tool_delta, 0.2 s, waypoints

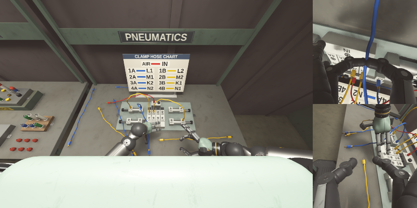R 144 604 123, -86 46 22, 3 -39 92, 30, tips 0 -24 145, 23 103 129, 0 23 147, -23 102 129. L -56 738 271, 16 90 39, -98 19 -3, 0, tips 0 10 129, 23 -80 144, 0 -5 130, -23 -80 144. Base. Head 0 57. Camera 818, 0 84 54, 100 0 0

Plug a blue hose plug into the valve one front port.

R500500500500500500501t500500500i500500500m500500499r500500500 L500500500500500500513t500508499i500479486m500489500r500482489 B500500500
